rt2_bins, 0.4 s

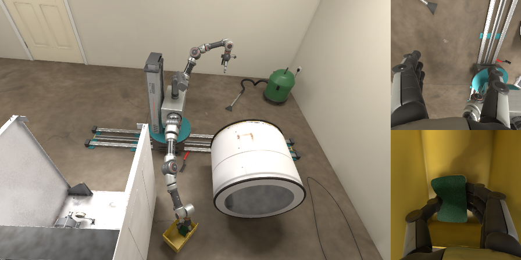R 250 -898 34, -9 -27 -96, -86 51 -7, 40, tips 0 -33 146, 23 25 147, 0 25 147, -23 25 147. L 490 458 731, 0 0 -100, 0 -100 0, 126, tips 0 76 145, 23 -74 147, 0 -74 147, -23 -74 147. Base. Camera 245 -1444 1725, 1 70 -72, 99 7 8

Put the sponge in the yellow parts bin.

0 128 128 128 128 128 128 117 128 115 128 128 147 128 128 145 128 128 146 129 128 128 128 128 128 128 0 128 128 128 128 128 128 128 128 128 128 128 128 128 128 128
